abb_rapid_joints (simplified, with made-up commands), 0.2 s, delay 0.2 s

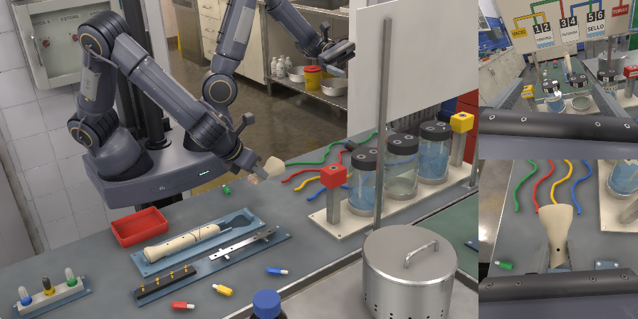R joints -32 44 -6 103 -138 -36 -104, 404 122 121, -8 62 -78, 99 13 0, 28. L joints 65 6 -20 113 90 85 25, 318 544 299, 100 -4 -8, -6 -96 -27, 110. Torso joints 537. Base. Camera 1340 -429 741, -78 41 -47, 51 86 -9
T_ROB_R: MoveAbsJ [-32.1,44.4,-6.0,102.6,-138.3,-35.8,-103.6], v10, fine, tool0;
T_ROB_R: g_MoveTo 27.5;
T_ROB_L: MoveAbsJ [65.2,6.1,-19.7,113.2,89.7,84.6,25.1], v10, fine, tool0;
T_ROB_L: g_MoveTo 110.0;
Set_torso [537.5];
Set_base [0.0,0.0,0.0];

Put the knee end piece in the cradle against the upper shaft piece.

T_ROB_R: MoveAbsJ [-20.8,37.3,-8.1,110.6,-137.6,-36.0,-112.4], v300, fine, tool0;
T_ROB_R: g_MoveTo 0.0;
T_ROB_L: MoveAbsJ [65.2,6.2,-19.7,113.2,89.7,84.6,25.1], v10, fine, tool0;
Set_base [-0.1,0.0,0.0];
